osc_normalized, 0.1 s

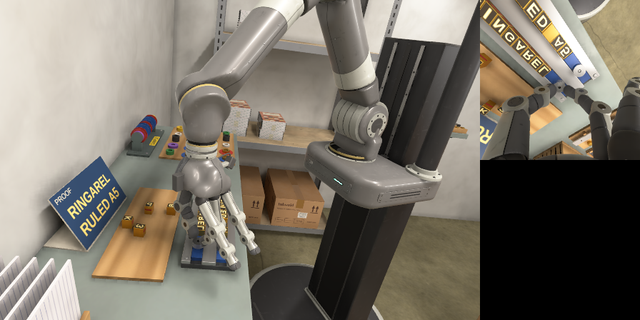R 554 133 57, -3 6 -100, -45 89 7, 12, tips 0 -19 176, 30 122 159, 0 16 178, -30 125 157. Base. Camera 726 636 463, -40 -83 -39, -91 38 13

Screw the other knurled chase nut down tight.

[0.000, 0.000, 0.000, -0.013, -0.003, 0.326, 0.84, 0.000, 0.000, 0.000, 0.000, 0.000, 0.000, 0.000, 0.000, 0.000, 0.000, 0.000, 0.000, 0.000, 0.000, 0.000]
